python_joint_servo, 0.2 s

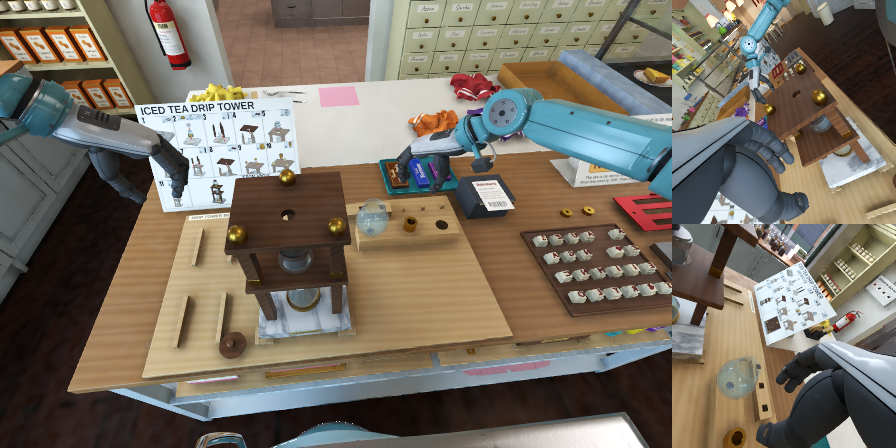R joints 80 47 -87 78 96 -46 -23, 574 -234 999, 0 1 -100, 67 74 0, 50, tips 15 14 124, 24 80 125, 7 80 125. L joints 95 60 -86 99 114 -65 -40, 466 231 1123, 0 0 -100, -26 97 0, 36, tips 16 -21 124, 24 -72 125, 6 -72 125. Torso joints 391. Base. Camera 118 -7 1442, 63 -6 -78, -10 -100 0
right.servo_j([1.404, 0.819, -1.518, 1.361, 1.682, -0.805, -0.398])
right.gripper.move(0.050)
right.move_thumb(0.015, 0.014, 0.124)
right.move_index(0.024, 0.080, 0.125)
right.move_middle(0.007, 0.080, 0.125)
left.servo_j([1.651, 1.048, -1.497, 1.728, 1.989, -1.141, -0.704])
left.gripper.move(0.036)
left.move_thumb(0.016, -0.021, 0.124)
left.move_index(0.024, -0.072, 0.125)
left.move_middle(0.006, -0.072, 0.125)
torso.move(0.391)
base.move(0.000, 0.000, 0.000)

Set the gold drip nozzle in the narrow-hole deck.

right.servo_j([1.345, 0.788, -1.545, 1.296, 1.590, -0.711, -0.283])
right.gripper.move(0.051)
left.servo_j([1.650, 1.048, -1.497, 1.727, 1.990, -1.141, -0.705])
